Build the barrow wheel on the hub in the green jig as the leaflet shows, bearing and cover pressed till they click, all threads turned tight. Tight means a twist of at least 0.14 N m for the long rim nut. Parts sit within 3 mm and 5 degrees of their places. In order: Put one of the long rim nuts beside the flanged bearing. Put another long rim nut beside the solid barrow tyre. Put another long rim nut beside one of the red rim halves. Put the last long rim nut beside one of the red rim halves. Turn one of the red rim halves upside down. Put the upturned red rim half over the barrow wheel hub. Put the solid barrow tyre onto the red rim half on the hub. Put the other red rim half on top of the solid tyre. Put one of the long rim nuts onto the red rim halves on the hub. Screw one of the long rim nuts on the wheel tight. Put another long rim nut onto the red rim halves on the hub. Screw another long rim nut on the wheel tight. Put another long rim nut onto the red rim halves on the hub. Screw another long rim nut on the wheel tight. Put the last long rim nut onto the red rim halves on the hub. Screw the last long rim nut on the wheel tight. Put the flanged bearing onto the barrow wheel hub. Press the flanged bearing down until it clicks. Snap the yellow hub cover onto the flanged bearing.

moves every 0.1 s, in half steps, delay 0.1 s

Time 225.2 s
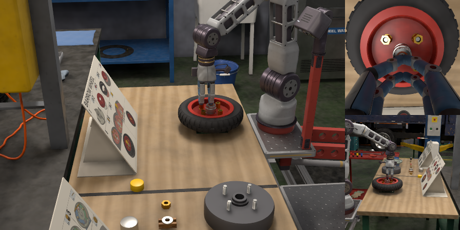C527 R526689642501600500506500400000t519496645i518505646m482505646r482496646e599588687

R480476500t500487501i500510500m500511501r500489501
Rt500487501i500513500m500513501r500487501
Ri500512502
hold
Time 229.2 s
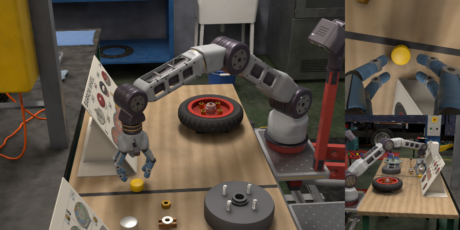C527 R465705546500600500403500476051t518467647i518534647m482533646r482467647e541630602

R503526508498500499500
R502532505
R501530503
R500520500
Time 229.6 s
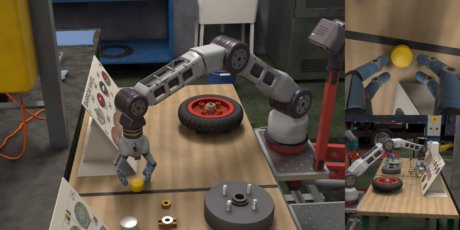C527 R465710547500600500403500476051t518467647i518534647m482533646r482467647e541629603

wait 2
Rt500503500i500496500m500497500r500503500
Rt500507500i500493500m500493500r500507500
Ri500495500m500490500r500505500
Rt500505500i500494500m500495500r500505500
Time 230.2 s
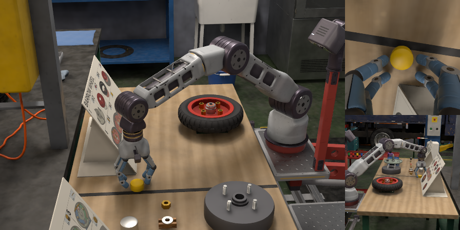C527 R465712547500600500403500476048t518468647i518532647m482532647r482468647e540630602

Rt500501500i500499500m500495500r500505500
Rt500503499i500495498m500498499r500504499
Rt500505498i500492497m500494498r500506498
Ri500492498
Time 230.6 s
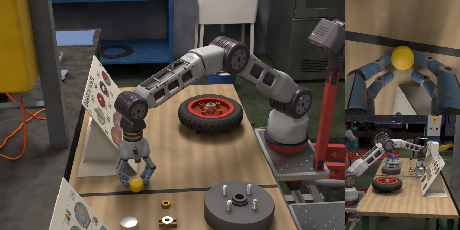C527 R465712547500600500403500476040t518472647i518529647m482524646r482475646e540630602

Rt500506499i500492499m500496499r500504499
hold
hold
R500488500
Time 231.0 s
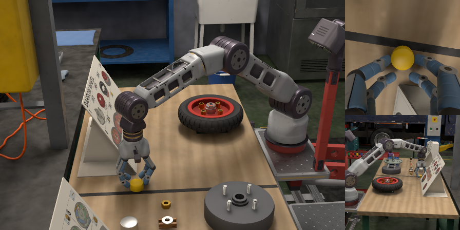C527 R466712547500600500403500476039t518473647i518528647m482519645r482480645e540630602

R500474500
R502456501
R507448505
R534448521
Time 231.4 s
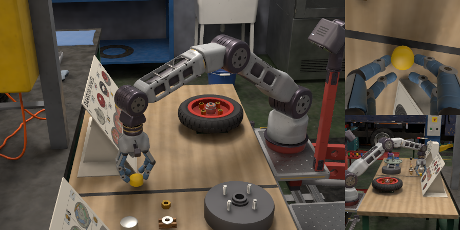C527 R466705547500600499403500476039t518473647i518528647m482519645r482480645e541629603

R566458545
R584474568
R582496583
R552522583
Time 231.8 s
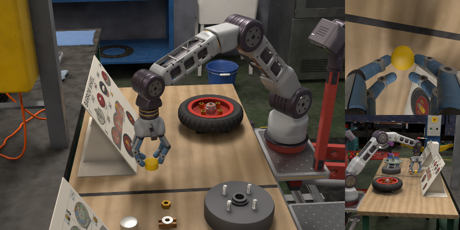C527 R479698558500600499403500476038t518473647i518528647m482519645r482480645e552614611

R517542572
R501554544
R500550515
R498542499
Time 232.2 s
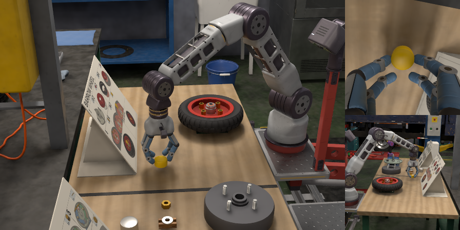C527 R484705570500600499403500476038t518473647i518528647m482519645r482480645e558607619

R498528499
R500514500
hold
hold
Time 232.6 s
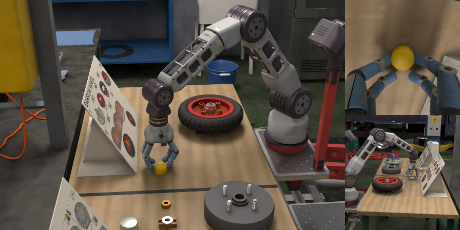C527 R484712570500600499403500476038t518474647i518528647m482519645r482480645e556608618

hold
Rt500503499i500496499
Rt500499500i500499500
Ri500501500m500501500r500499500
Rt500499500
Rt500499500i500501500m500502500r500498500
Rt500499500i500501500m500502500r500498500
Rt500495500i500505500m500506500r500494500
Rt500495500i500506500m500511501r500490501
Ri500504500r500490502
Ri500501500m500508502
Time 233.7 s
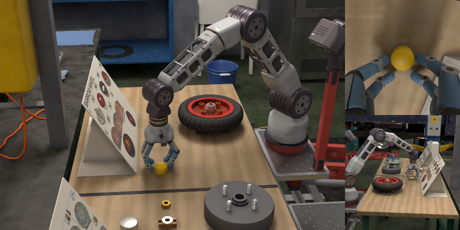C527 R484712571500600500403500476049t518468647i518533647m482525645r482475645e556608618

Rr500496501
hold
Rm500501500
Rr500499500
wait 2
R501480498
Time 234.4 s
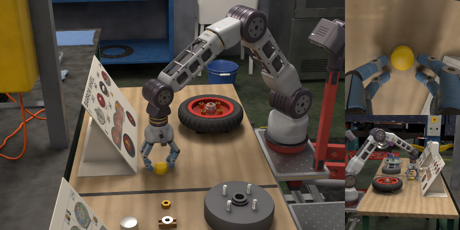C527 R484712570500600500403500476051t518467647i518534647m482533647r482467647e556608618

R501460494i500499500
R503458482
R505472472502500501500
R505484478
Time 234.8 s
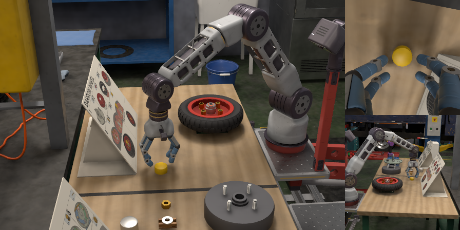C527 R484706570500600499403500476051t518467647i518534647m482533647r482467647e557607618

hold
hold
hold
R499518497
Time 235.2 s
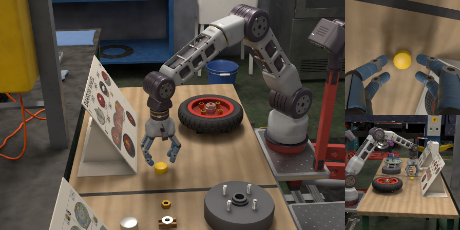C527 R485704566500600500403500476051t518467647i518533647m482533647r482467647e558608617

R499534497
R500542500
R500536500
R500522500
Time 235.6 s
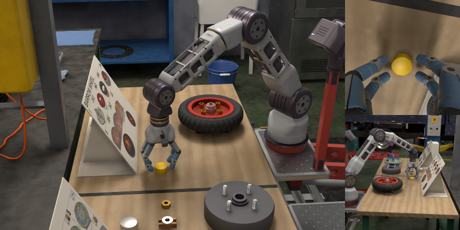C527 R485709566500600500403500476051t518467647i518533647m482533647r482467647e556609616

R500506500
hold
Rt500502500i500498500m500498500r500502500
R500500500t500505500i500495500m500495500r500505500
Rt500505500i500495500
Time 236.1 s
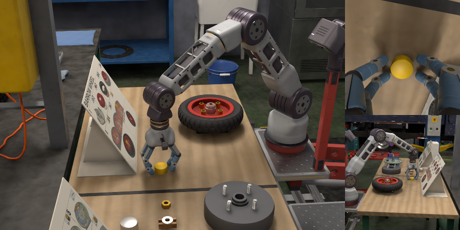C527 R485712566500600500403500476050t518467647i518533647m482533647r482467647e555610615

Rt500505500i500494500m500495500r500505500
Rt500505500i500494500m500495500r500505500
Rt500505500i500494500m500495500r500505500
Rt500505500i500494500m500495500r500505500
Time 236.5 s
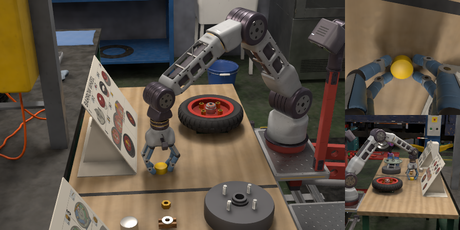C527 R485712566500600500403500476038t518473647i518527647m482527647r482473647e555610615

Rt500505500i500494500m500495500r500505500
Rt500505500i500494500m500495500r500505500
Rt500505500i500494500m500495500r500505500
Rt500501500i500499499m500495500r500501500
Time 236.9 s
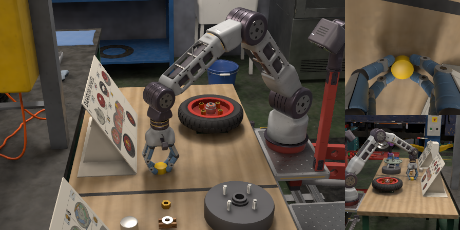C527 R485712566500600500403500476026t518479647i518521647m482522647r482478647e555610615

Rt500503499i500494498m500496499r500505499
Rt500509497i500486495m500488496r500513496
Rt500513495i500480493m500483493r500519493
Rt500510496i500485495m500487495r500515495
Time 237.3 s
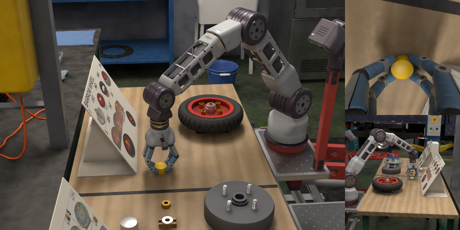C527 R485712566500600500403500476021t519481647i518518647m482519646r482480647e555610615

Rr500513495
hold
hold
R500486500
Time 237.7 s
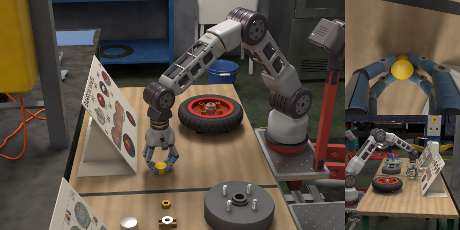C527 R485712566500600500403500476020t519482646i518518647m482518646r482482646e555610615

R502470501
R503460503498502499500
R504458510
R511442524500502500500
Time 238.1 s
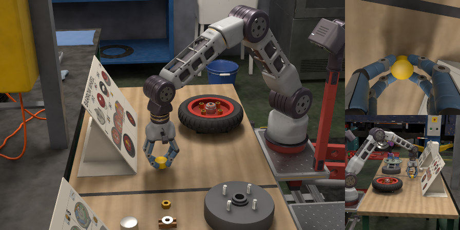C527 R485707566500600500403500477019t519482646i518517646m482518646r482482646e557608616

R522424540500504500500
R534416562500506500500
R544422582500506500500
R554438599500506500500
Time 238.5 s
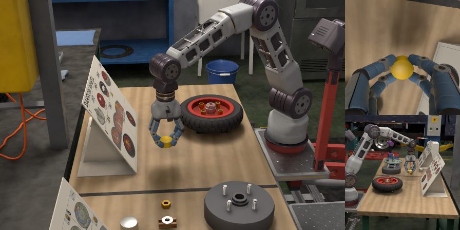C527 R491690577500600499402499480020t519482646i518518647m482518646r482481646e565601624

R560460608501506498500t499510497i501484494m501486495r501514495
R563480614503508499500t499512496i501482493m501484494r501516494
R564492616503508499500t499513495i501480491m501483493r501518493
R563496618501506498500m501483493r501518493
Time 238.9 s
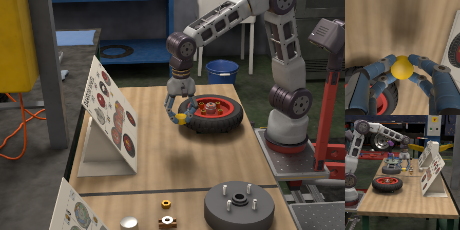C527 R503683600499600499401499485020t519482646i518518647m482518646r482481646e582591639

R563498618501506498500i501480492m501483493r501518493
R563502618503506499500i501481492m501483493r501518493
R564502616503506499500
R564502616502506501500
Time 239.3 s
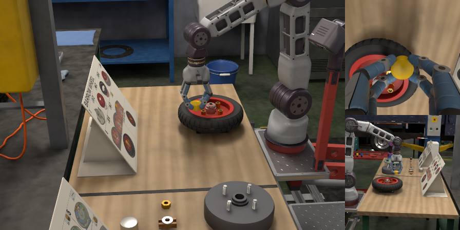C527 R517682625500600499401500489019t519482646i518517646m482517646r482481646e600588650

R560502610502506501500
R548508592503504499500
R535514567503504499500
R519510536
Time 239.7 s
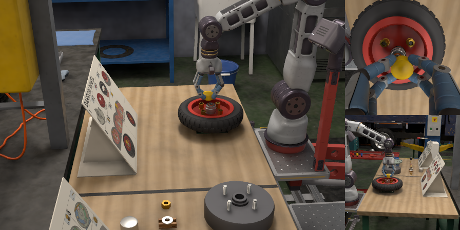C527 R529684646499600499400499493019t519482646i518517646m482517646r482481646e617587654

hold
Rt499508497i501487495m501489496r501512496
R498500499501500498500i501487495m501489496r501512496
Ri501486495m501489496r501512496
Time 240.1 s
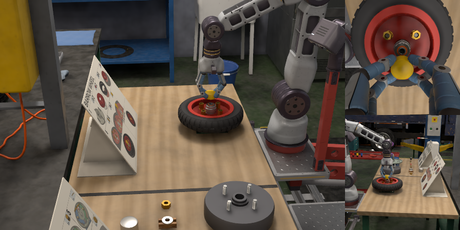C527 R531684649499600500400499494020t519482646i518518646m482518646r482481646e619588654

R499502497i501486495m501489496r501512496
R501508487i501486495m501489496r501512496
R502516475i501486495m501489496r501512496
R502518470i501486495m501489496r501512496
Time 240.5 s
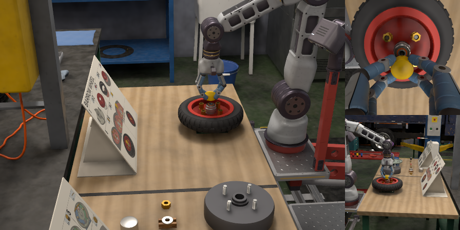C527 R531686647500600500400500494020t519482646i518518646m482518646r482481646e618588654

R499518476i501486495m501489496r501512496
R499516487i501486495m501489496r501512496
R501516494i502486495m502489497r502512496
R501514498i502486495m502489497r502512496
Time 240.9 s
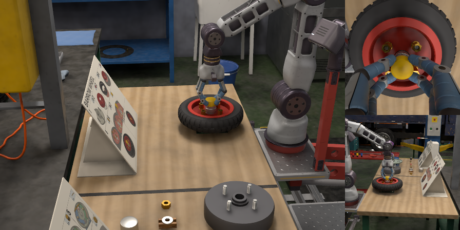C527 R531689643500600500400500494020t519482646i518518646m482518646r482481646e616587654

R500514500i502486495m502489496r502512496
R500510500i502486495m502489496r502512496
Ri502486495m502489496r502512496
Rt498509497i502486495m502489496r502513496
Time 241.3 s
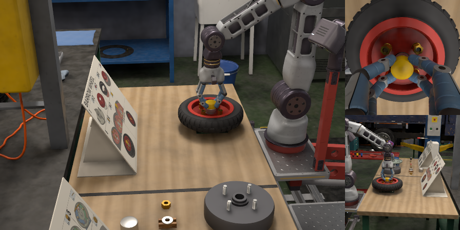C527 R531692642500600500400500494020t519482646i518518646m482518646r482481646e615587654

Ri502486495m502489496r502513496
Rt498511496i502484494m502486495r502515495
R499504502t499513495i502480492m502483493r502519493
R499508502t499514494i502480491m502482492r502519492
R500510500t499515494i502478491m502481492r502521492
R500512500t499517493i502476489m502479491r502523490
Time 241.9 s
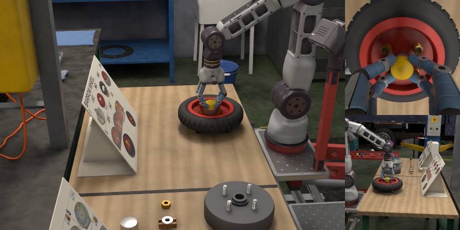C527 R531692642500600500400500494019t519482646i518517646m482517645r482481646e615587654

R500516500t499519492i502473487m502476489r502526488
R499516502i502472487m502475489r502527488
R499520502i500472487m500474488r500527488
R499522502500500500500
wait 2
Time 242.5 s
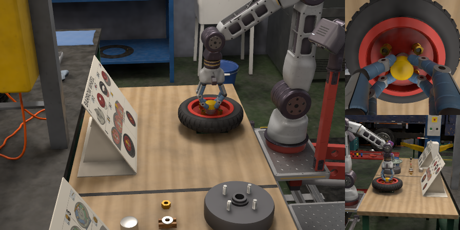C527 R531692642500600499400500494018t519482646i518517646m482517645r482482645e615587654

R499516502
R499508502
R499502502
R499498502
R499496502
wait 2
Rt499510496i500485494m500486495r500514495
Rt500501500i500499500m500499500r500501500
Rt500499500i500501500m500501500r500499500
hold
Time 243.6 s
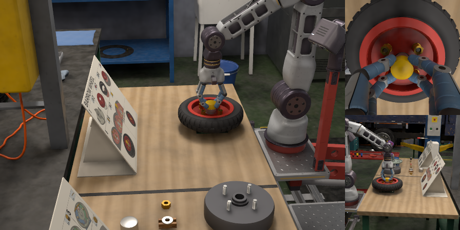C527 R531692642500600500400500494021t520481646i518518646m482518646r482480646e615587654

Rt500500499i500500499m500500499r500500499
Rt500499500i500501500m500501500r500500499
Rt499495500i500505500m500505500r500496500
Rt499490500i500511500m500511500r500490500
R500500500t498485500i500516500m500514501r500485501
Rt499490500i500511500m500510501r500490501
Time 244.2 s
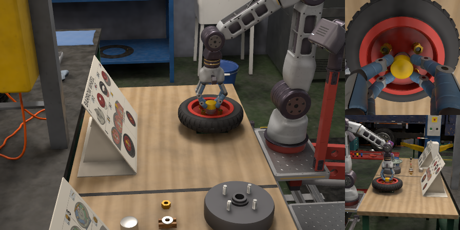C527 R531692643500600500400500494032t519475646i518524646m482523646r482476646e615587654

Rt500496500i500505500r500496500
Rt500501500
Ri500499500
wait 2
R500462500t500496500i500504500m500504500r500496500
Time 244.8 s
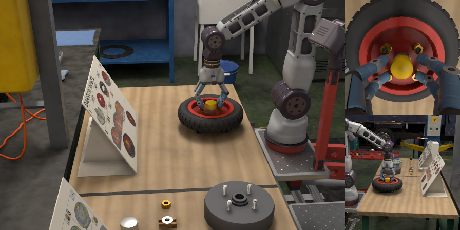C527 R531692642500600500400500494051t518467646i518533646m482533647r482467646e615587654

R500422500t500493500i500507500m500508500r500492500
R500394500t500490500i500510500m500511500r500489500
R500388500t500491500i500510500m500510500r500490500
R502400501
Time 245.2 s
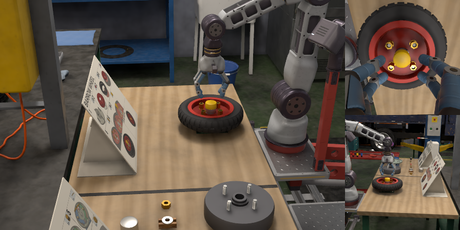C527 R531681642500600500400500494059t518462646i518537647m482537647r482463646e621588655

R500426500
R500462500i500501500
R500488500
hold
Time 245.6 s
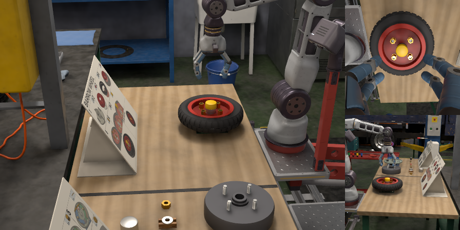C527 R531662642499600500400499494074t518455646i518545647m482545647r482455646e624588655

hold
hold
hold
hold
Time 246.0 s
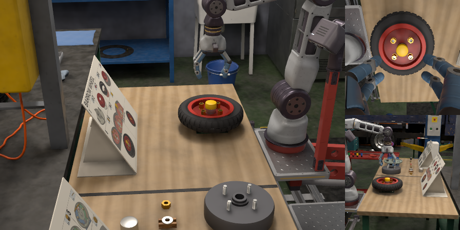C527 R531662643500600500400500494074t518455646i518545647m482545647r482455646e624588655

hold
hold
hold
hold
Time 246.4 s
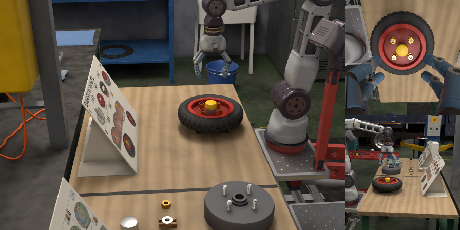C527 R531662643500600500400500494074t518455646i518545647m482545647r482455646e624588655

done
